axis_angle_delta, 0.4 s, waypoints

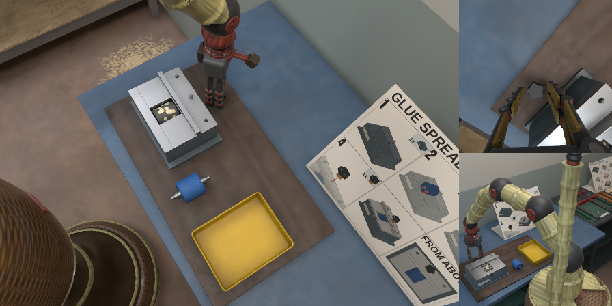R 700 -76 53, 0 0 -100, -89 -45 0, 56. Camera 328 -405 832, 31 22 -92, 66 -75 4

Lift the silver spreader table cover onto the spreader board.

position: -0.1 0.0 6.7; rotation: 0.01 -0.03 -1.00 15.0
